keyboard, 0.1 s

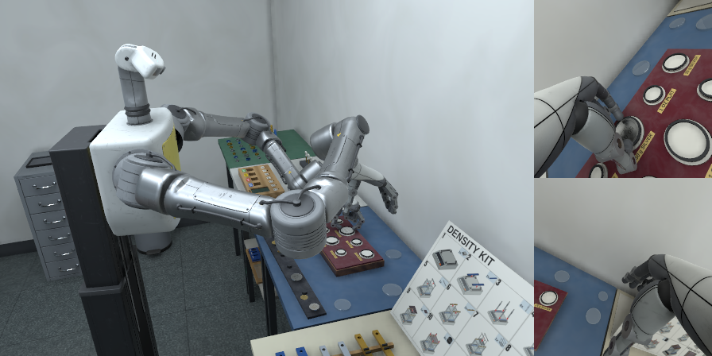R 236 578 1071, 0 100 0, 100 0 7, 104, tips 9 -10 133, 25 112 135, 7 113 135, -11 113 131. L 230 808 1352, 1 100 0, -98 1 20, 21, tips 15 -24 123, 17 -75 124, 7 -49 67, -11 -47 60. Base. Camera 851, -3 40 91, 100 6 0

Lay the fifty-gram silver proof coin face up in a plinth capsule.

L> z3 thumb 0 2 1 index 0 -3 0 middle 0 1 3 ring 0 1 3
